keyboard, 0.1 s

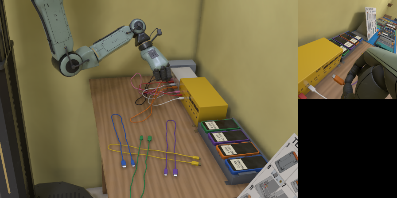R 106 679 1381, 28 95 12, 45 -2 -89, 0, tips 22 47 129, 25 63 131, 9 54 76, -13 52 68. Base. Camera 830, 2 49 87, 100 -5 0

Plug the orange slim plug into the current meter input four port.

> d7 f12 s3 e4
